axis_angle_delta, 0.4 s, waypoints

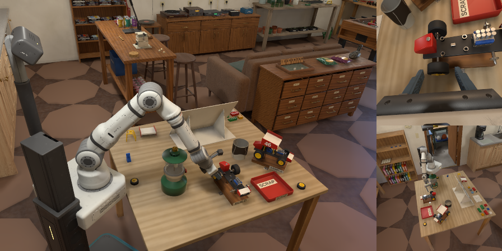R 475 -439 119, 58 -17 -80, -50 -85 -18, 67. Base. Camera -616 -899 1148, 73 43 -54, 53 -85 5

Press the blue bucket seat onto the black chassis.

position: 5.5 0.5 3.3; rotation: -0.84 0.24 0.48 18.6
base: 0.0 0.0 0.0
